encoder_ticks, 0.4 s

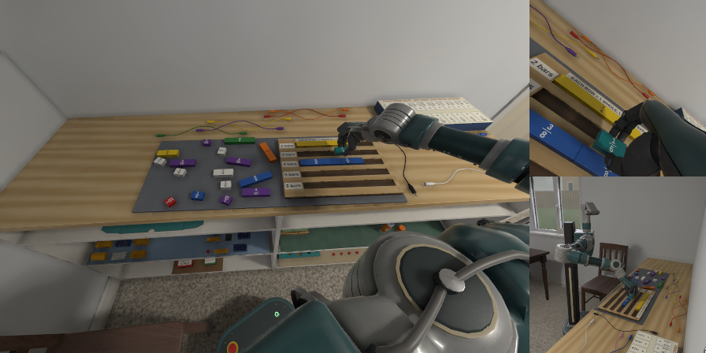R joints 84 110 -98 114 -123 45 -132, 382 -534 68, 5 -2 -100, 88 -48 5, 21, tips 15 29 124, 24 64 125, 6 65 125, -10 43 56, -22 41 51. Torso joints 606. Base. Head -32 52. Camera 114 -45 541, 52 -32 -79, -53 -85 0
3005,3302,932,3345,648,2562,543,21,15,29,124,24,64,125,6,65,125,-10,43,56,-22,41,51,606,0,0,2048,1684,2641

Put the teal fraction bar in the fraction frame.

2953,3391,932,3251,812,2440,323,6,17,48,118,22,52,122,6,56,121,-10,43,56,-21,41,51,607,0,0,2048,1685,2641
